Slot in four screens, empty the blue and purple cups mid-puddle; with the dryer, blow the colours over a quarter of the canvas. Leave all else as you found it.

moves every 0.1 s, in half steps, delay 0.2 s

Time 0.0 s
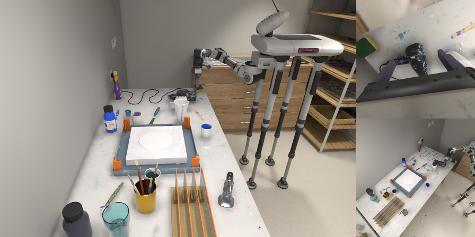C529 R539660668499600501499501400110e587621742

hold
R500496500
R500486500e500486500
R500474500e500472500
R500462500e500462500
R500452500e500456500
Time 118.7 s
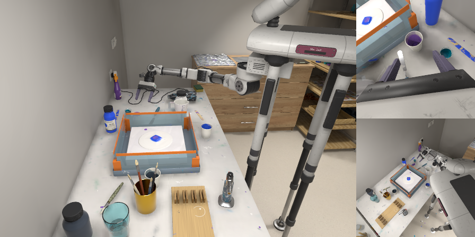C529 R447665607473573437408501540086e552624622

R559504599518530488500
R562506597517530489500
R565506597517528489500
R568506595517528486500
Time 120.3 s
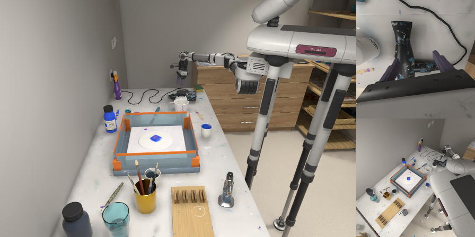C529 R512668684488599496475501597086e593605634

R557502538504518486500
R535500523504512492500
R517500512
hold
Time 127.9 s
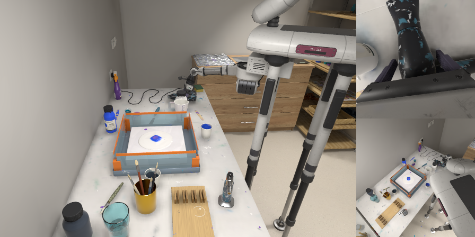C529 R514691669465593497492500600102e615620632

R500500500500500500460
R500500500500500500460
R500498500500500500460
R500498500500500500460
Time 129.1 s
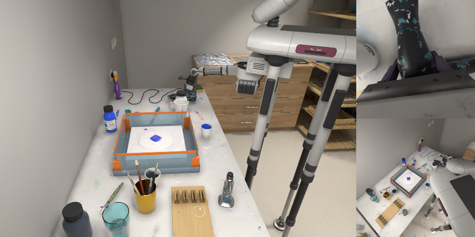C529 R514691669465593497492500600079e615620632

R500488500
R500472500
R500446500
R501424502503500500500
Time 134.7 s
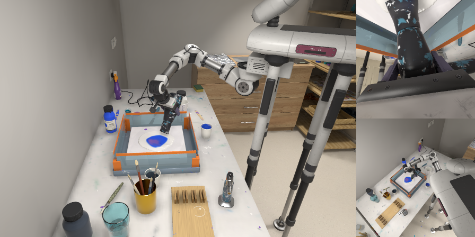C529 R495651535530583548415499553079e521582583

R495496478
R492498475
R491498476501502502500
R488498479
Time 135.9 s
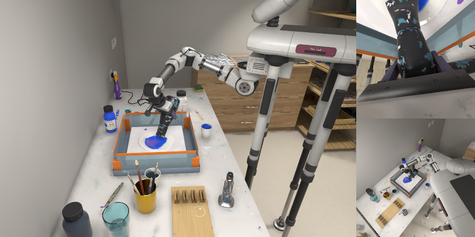C529 R491651527531583547418499557079e517583577

R512498537500504500500
R515498537502504499500
R516498538502506499500
R518496534500506500500
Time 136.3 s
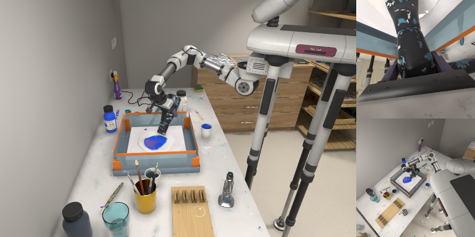C529 R493651535533583545420499559079e521582584

R520496530500506500500
R519496526503508500500
R519498520502508499500
R517498514500508500500
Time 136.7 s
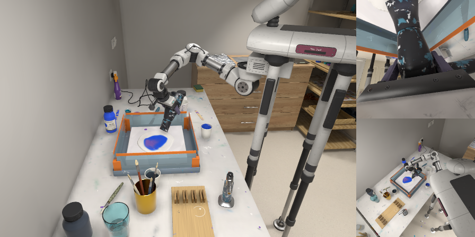C529 R497651542535583544422499563079e525581590

R518498509500510500500
R515496503500510500500
R512496498502510499500
R511498494502510499500
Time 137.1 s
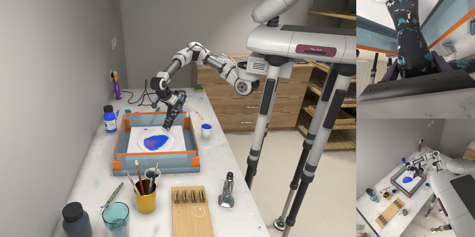C529 R501651545538583541427499568079e528580594

R507498489500510500500
R503498485500510500500
R499498480500510500500
R497498477500510500500
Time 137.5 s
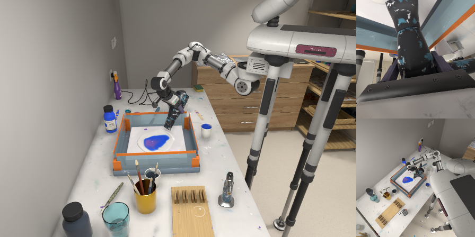C529 R503651543541583539432499573079e527580593

R494496474500512500500
R494496471500512500500
R493498467500510500500
R492498465500510500500
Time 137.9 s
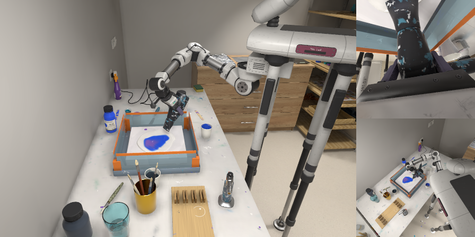C529 R502651538544583535438499579079e525581590

R492498462502510499500
R494498461502510499500
R494498458500510500500
R494498458498510501500
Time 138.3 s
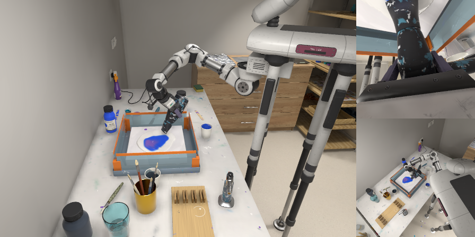C529 R500651530546583532445499583079e521582584

R492498460500508500500
R494498461500508500500
R492498462500508500500
R489496465500508500500
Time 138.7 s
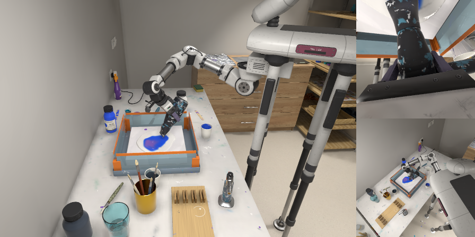C529 R499651521548583528450499587079e518584578

R488496466500508500500
R487498469500508500500
R487498475500506500500
R486498480500504500500
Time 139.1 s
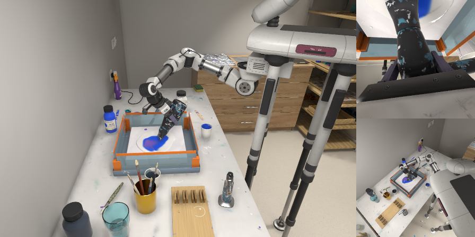C529 R496651514550583525456499590079e515585573

R489498486500504500500
R492498491500504500500
R496498498
R499498506
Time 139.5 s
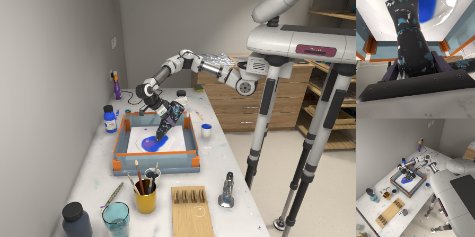C529 R494651510551583523460500592079e514586570

R506496513
R512496521
R517496530502498499500
R522498536502496499500
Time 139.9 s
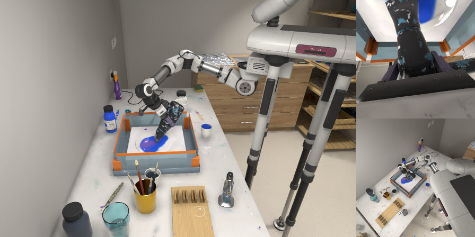C529 R494651511551583522460500592079e515586573

R526498541502494499500
R527496545502492499500
R528496547500492500500
R528496547500490500500
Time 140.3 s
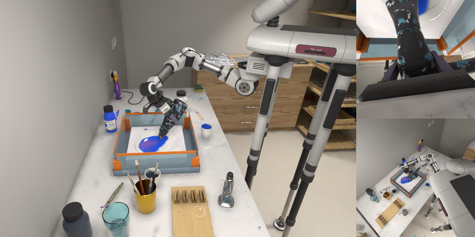C529 R499651519550583524457499590079e519584581

R528496547502490499500
R528498547502490499500
R527498545500490500500
R524496542500490500500e528484531
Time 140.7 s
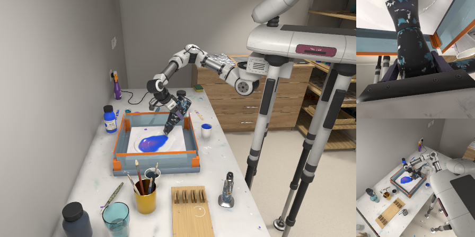C529 R506651530549583528451499587079e524582589

R521496537502490499500e526482525
R517498533502492499500
R509498521
R504496507
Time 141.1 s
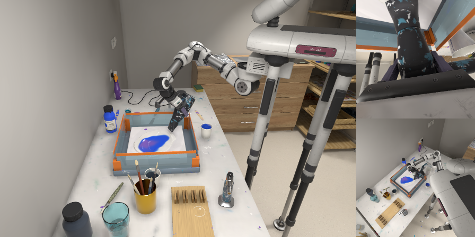C529 R511651539546583531445499584079e530579595

hold
hold
R503498510501496502500
R508498519501494502500
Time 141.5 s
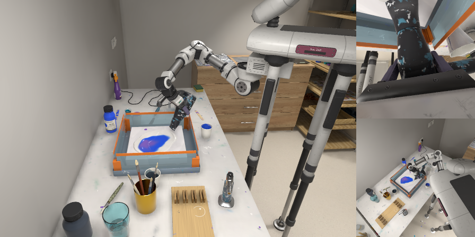C529 R512651540546583532444499583079e530579596

R508498519500496500500
R504498515
R498498507
R494496499500502500500
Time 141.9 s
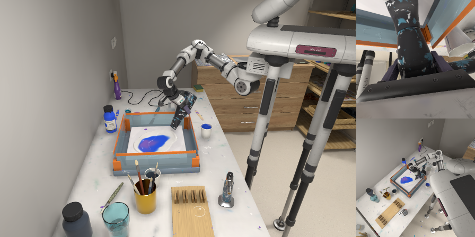C529 R513651544545583533442499582079e533578599

R490496490500504500500
R487498485500506500500
R482498476502508499500
R479498468500510500500
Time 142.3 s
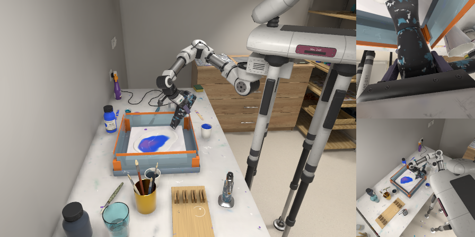C529 R512651543546583532444499583079e532579598

R474498459500510500500
R470498452500510500500
R470498445501512502500
R467498441501512502500
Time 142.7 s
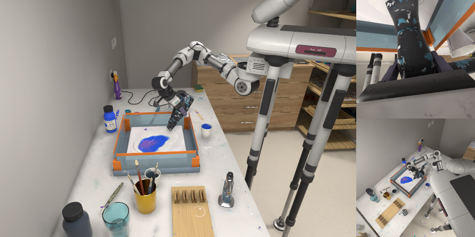C529 R507651536548583528451500587079e526581591

R466498440500512500500
R467498439500512500500
R468498443500512500500
R471498446500510500500
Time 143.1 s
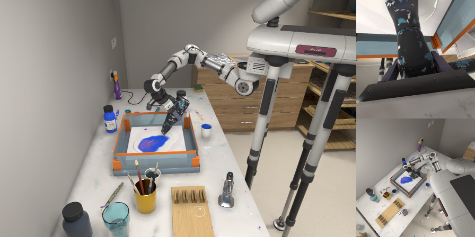C529 R499651523551583523459499591079e519584581

R475498454500510500500
R480498460501510502500
R482496466501508502500
R486496470500508500500
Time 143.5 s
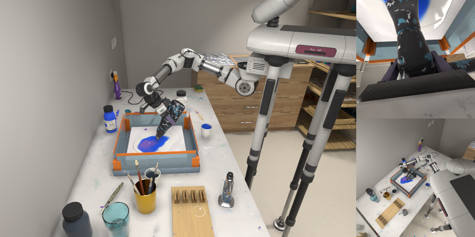C529 R493651512553583519467499594079e514586572

R488498476500506500500
R489498480500506500500
R489496483500504500500
R486496486500504500500
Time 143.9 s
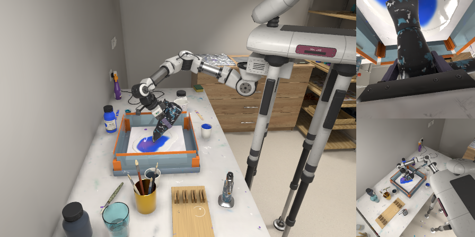C529 R490651506553583516472499596079e512588567

R485498489
R485498491502502499500
R486498496
R487498500500498500500
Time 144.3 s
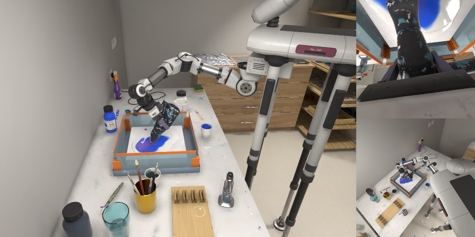C529 R487651503554583514475500597079e511589564

R491498505
R499496511500496500500
R509496524502494499500
R518496534502492499500
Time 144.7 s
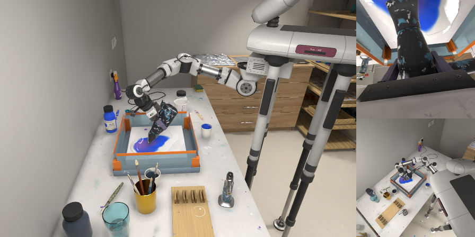C529 R485651503554583515474500597079e511589564

R528498547500490500500
R539498556500488500500
R546496565502486499500
R551496572502486499500
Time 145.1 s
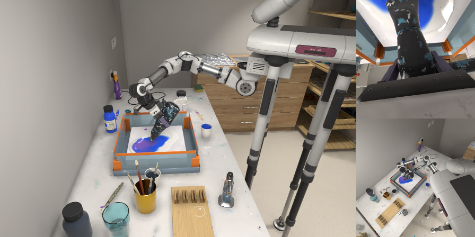C529 R490651512552583518468500595079e515587573

R553496573502486499500
R553496573502484499500e541472559
R548496567500486500500
R538496559500488500500
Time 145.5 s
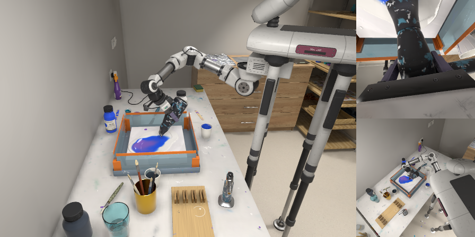C529 R501651527550583524458499591079e523582587

R525496546502490499500
R514498535502492499500
R503498523
R495496512
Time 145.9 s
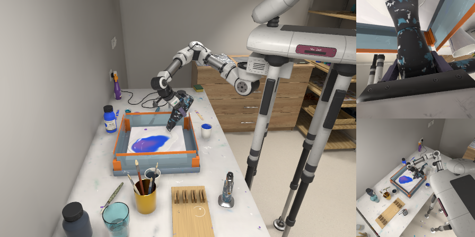C529 R509651539548583528450499587079e529579595

R487496500502502499500
R482498494500506500500
R480498488500506500500
R479498484500506500500
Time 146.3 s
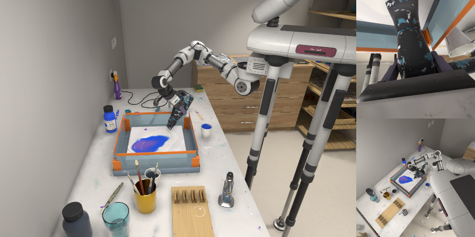C529 R507651541548583528451499587079e529580595

R479498481500506500500
R480498483500508500500
R483498483501508502500
R485498481501508502500
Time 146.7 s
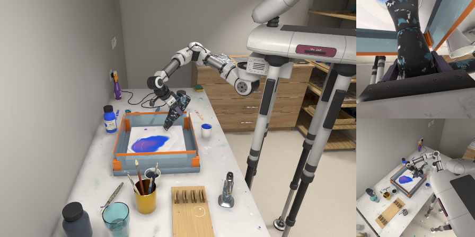C529 R503651537550583525455500589079e526581592

R486498480500506500500
R488496482500506500500
R489496483500506500500
R489498483500506500500
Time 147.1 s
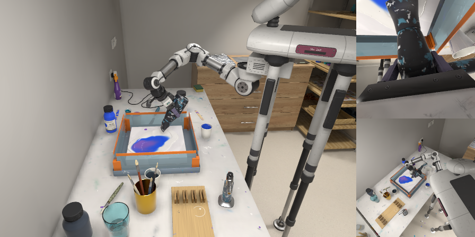C529 R499651533551583522461499592079e524582589

R489498483502506499500
R489498483502506499500
R489498483500506500500
R488498482500506500500
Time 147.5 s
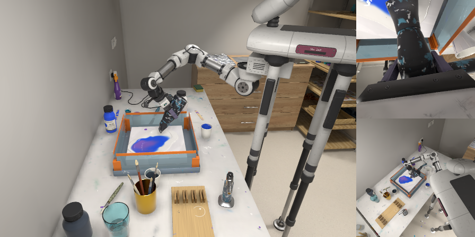C529 R497651530552583520465499594079e522583586

R488498479500506500500
R485498476500506500500
R483496473500506500500
R479496468
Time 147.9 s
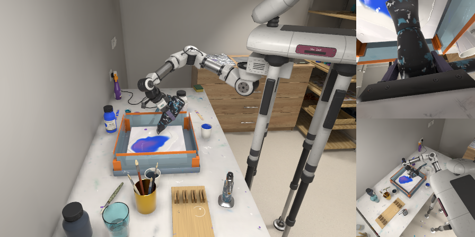C529 R494651525553583517470500595079e519584583

R477498462501504502500
R474498459503504500500
R476498458502504499500
R474498456500504500500
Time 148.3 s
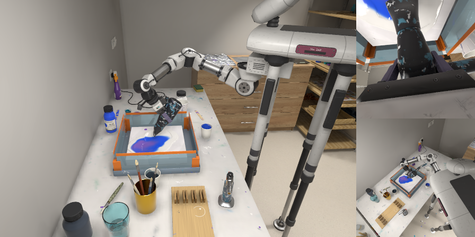C529 R489651518553583515473499596079e515586575

R476498458
R481496461
R488498466
R496498473
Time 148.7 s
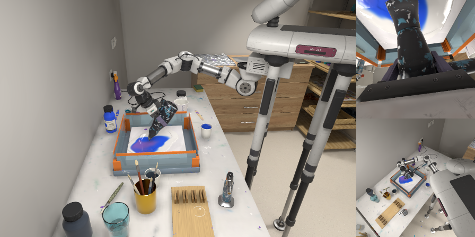C529 R484651509554583514475499597079e512589566

R505498481500496500500
R512496490500494500500
R521496501502494499500
R529496513502494499500
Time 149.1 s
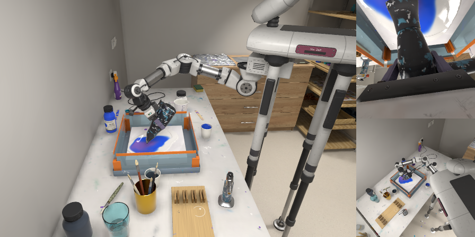C529 R484651504553583515474500596079e511590563

R536496522500490500500
R537496526500490500500
R524496516502494499500
hold
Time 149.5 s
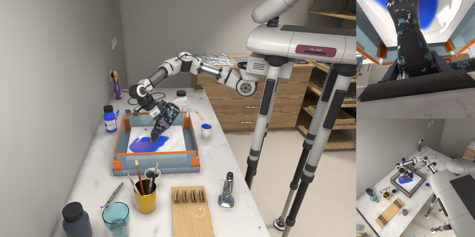C529 R490651507552583518468499595079e513587569

R500498500
hold
hold
R511496514500496500500
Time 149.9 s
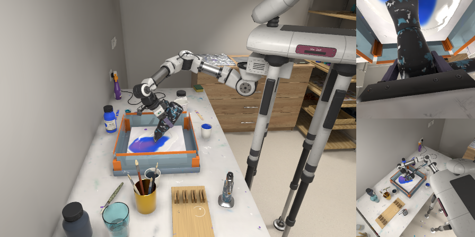C529 R492651508552583519466499594079e513587569

R529496535500490500500
R541496552500486500500e525478549
R544496560502486499500e529478554
R544496562502484499500e532480554
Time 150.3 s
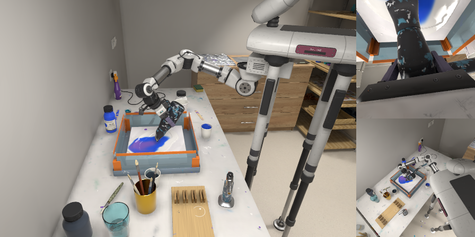C529 R496651513551583522462499592079e516585576

R542496566502484499500e535480554
R540496568502484499500e536482553
R536496566502484499500e536484550
R533498561500486497500e535488546
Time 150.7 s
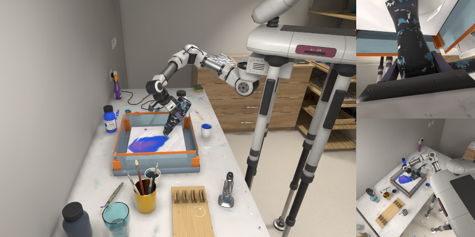C529 R506651527548583528452499588079e524581588

R529498554500486500500
R523498543500488500500
R518496534502490499500
R513496523502494499500
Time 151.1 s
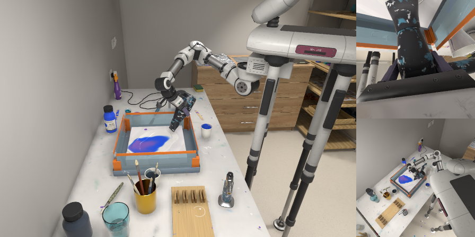C529 R513651540545583532442499582079e531578597

R509498514500496500500
R503498503
R496498495500502500500
R488498489502506499500
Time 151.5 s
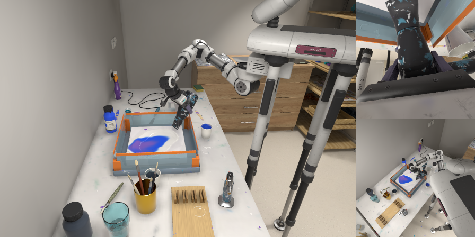C529 R516651544544583534439499579079e533578599

R480498485502508499500
R472498482500510500500
R465498480500514500500
R458498478500516500500
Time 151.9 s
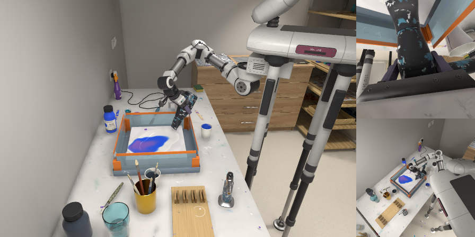C529 R512651542546583532443499582079e531579597

R451498475501516502500
R449498472501516502500
R447498471500516500500
R448498468500514500500
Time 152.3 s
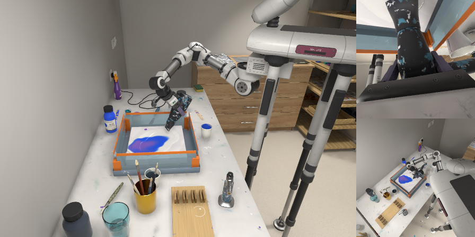C529 R503651537549583527454499589079e525581591

R449498464500514500500
R456498459501512502500
R462498454501510502500
R468496451500510500500
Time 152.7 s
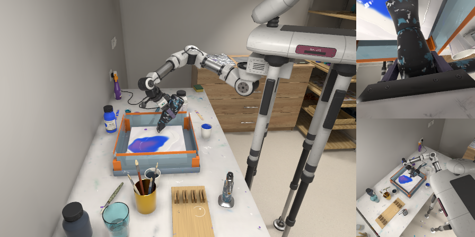C529 R492651529552583520464500593079e519585582

R474496449500508500500
R478498451500506500500
R482498453500504500500
R486498457500504500500
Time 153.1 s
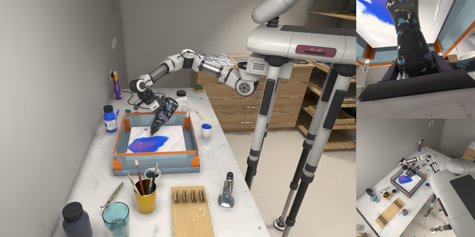C529 R485651519553583517471500596079e514588573

R488498463
R489498471501502502500
R489498478
R490496485
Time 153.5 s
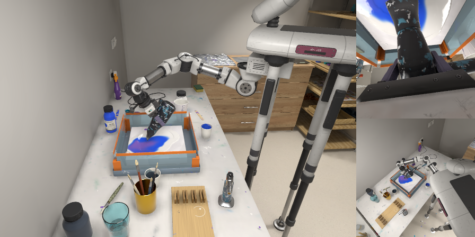C529 R482651510554583515473500596079e511590565

R489496493
R489496499
R488498505
R488498507
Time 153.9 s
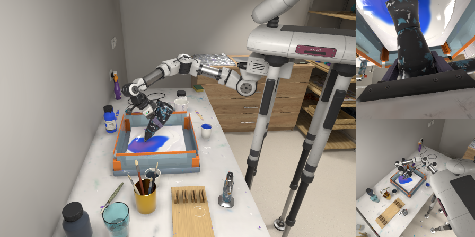C529 R479651507553583515474499596079e511591562

R489496509
R496490508
R508480506
R525458508
